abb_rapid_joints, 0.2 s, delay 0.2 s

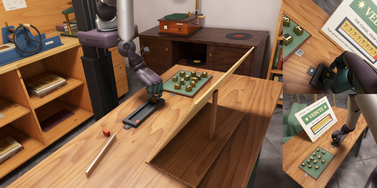R joints 23 53 -16 104 -71 -32 48, 517 -224 42, 0 0 -100, 100 2 0, 10, tips 15 30 124, 15 65 125, 7 45 62, -10 43 56, -22 41 51. Torso joints 775. Base. Camera 1025 -912 528, -57 67 -48, 79 61 -9
MoveAbsJ [22.6,52.8,-15.6,104.1,-71.2,-31.6,47.8], vmax, fine, tool0;
g_MoveTo 9.7;
Set_thumb [15.1,30.3,123.9];
Set_index [15.0,65.3,124.6];
Set_middle [6.6,44.8,62.4];
Set_ring [-10.3,42.6,56.0];
Set_little [-21.8,41.4,51.0];
Set_torso [775.2];
Set_base [0.0,0.0,0.0];

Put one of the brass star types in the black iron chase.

MoveAbsJ [22.1,54.0,-15.3,103.6,-69.1,-31.4,46.3], vmax, fine, tool0;
g_MoveTo 0.0;
Set_thumb [16.2,44.6,119.9];
Set_index [17.1,50.9,120.2];
Set_middle [6.6,44.8,62.3];
Set_ring [-10.5,42.9,55.8];
Set_little [-21.4,41.3,51.0];
